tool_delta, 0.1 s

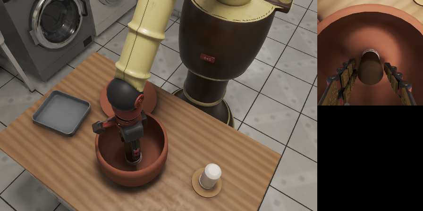R -55 757 356, 1 100 0, 39 0 -92, 62. Camera 864, 3 83 56, 100 -4 0

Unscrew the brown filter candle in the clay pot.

R500500501500499558500
